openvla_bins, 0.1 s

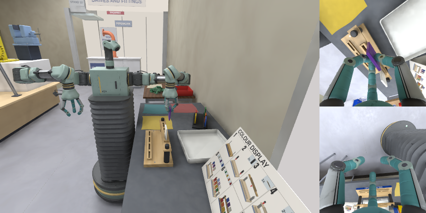R -519 36 941, -1 93 37, 56 -30 77, 44, tips 0 -30 146, 26 15 147, -26 15 146. L 63 21 1011, -1 93 37, 100 0 4, 4, tips 0 13 146, 6 -6 144, -6 -6 144. Base. Camera 617, 1 -93 -37

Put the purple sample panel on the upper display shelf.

128 128 128 128 128 128 79 128 128 128 128 128 128 128 128 128 123 134 115 129 127 127 0 128 128 128 128 128 128 128 128 128 128 128 128
